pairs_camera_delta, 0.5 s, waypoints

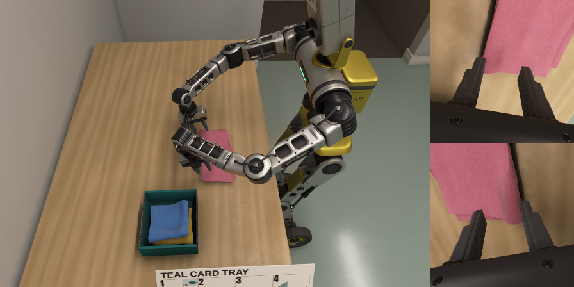R -62 -62 1402, 33 57 76, -94 26 21, 40. L -46 102 1274, 33 57 75, 94 -26 -22, 39. Base. Camera 1128, 0 -61 -79

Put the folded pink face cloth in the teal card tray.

R: position x=+8 y=-9 z=-11 rotation rx=-0.3 ry=-4.5 rz=+3.4 | L: position x=+6 y=-7 z=-9 rotation rx=+0.1 ry=-4.4 rz=+3.5 | base forward=+0 left=+0 turn_left=+0.0
